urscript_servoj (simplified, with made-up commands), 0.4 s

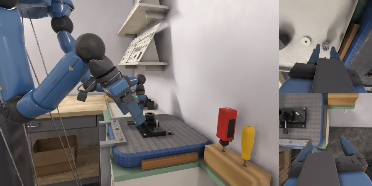R joints 19 2 129 22 -106 -33, 483 -265 220, 47 23 -85, 44 -90 0, 94. L joints 13 17 84 0 -101 0, 527 320 52, 1 0 -100, 23 -97 0, 37. Torso joints 804. Base. Camera 491 -733 368, 3 98 -17, 100 -3 1
right: servoj([0.3261, 0.0371, 2.2570, 0.3927, -1.8555, -0.5846])
right: rq_move(0)
left: servoj([0.2316, 0.2881, 1.4747, 0.0032, -1.7563, 0.0059])
left: rq_move(155)
set_torso([0.804])
set_base([0.000, 0.000, 0.0000])

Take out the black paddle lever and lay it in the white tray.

right: servoj([0.3270, 0.0368, 2.2574, 0.3934, -1.8558, -0.5849])
left: servoj([0.1251, 0.1752, 1.7869, -0.0091, -1.9000, 0.1082])
left: rq_move(132)
set_base([0.000, 0.000, 0.0001])
